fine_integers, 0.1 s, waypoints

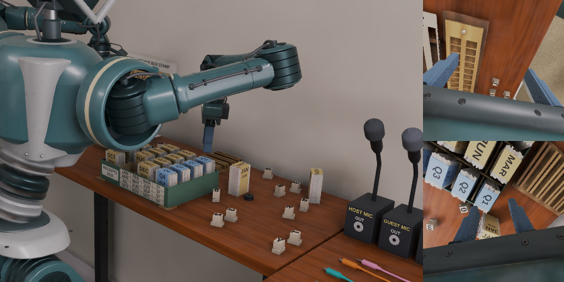R 428 -96 924, -1 8 -100, 72 70 5, 49. L 380 309 986, -1 1 -100, -100 0 1, 110. Base. Camera -620 -1021 1377, 72 63 -30, 67 -74 5
42805,-9556,92403,-12075,-28588,-1043,4850,38026,30897,98618,22200,-22207,-209,10997,0,0,0

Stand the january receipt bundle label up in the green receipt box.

44221,-12350,92024,-9001,-29900,-824,4850,38055,30872,98600,22274,-22228,-117,10997,-50,33,-1
